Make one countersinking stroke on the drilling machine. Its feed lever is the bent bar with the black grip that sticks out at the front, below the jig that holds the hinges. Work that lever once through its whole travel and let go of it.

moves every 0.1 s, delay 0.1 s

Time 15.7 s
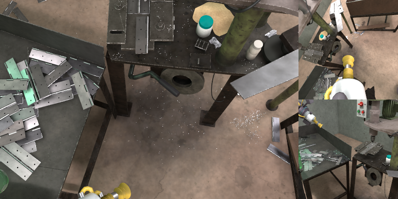C572 R495616251565564540541515410040e460592209

hold
R503506508501499501500
R506517520502497502500
R510528532503496502500
R512534538503495503500
R513538541504494503500
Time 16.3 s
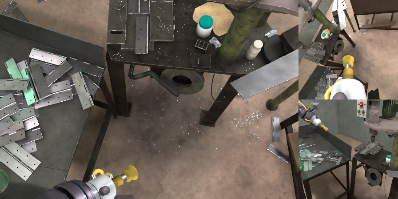C572 R498624261562565544544518412040e463598214

R513539542504493504500
R513540541504493504500
R513540541504494504500
R512542541504494503500
R512542540504494503500
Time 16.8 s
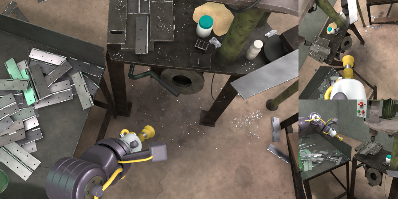C572 R504644282552565555552527419040e473614229

R513542539505493504500
R513542538505493504500
R512544538504493503500
R511544538504494503500
R512544538504494504500
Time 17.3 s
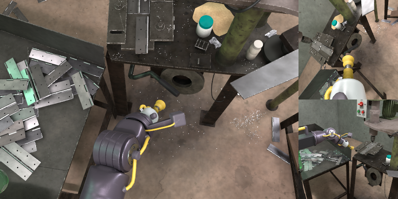C572 R510667302542563565559536427040e483634245

R512544537504494504500
R511544536504494504500
R511545536504494503500
R511542533504494503500
R509537529503495503500
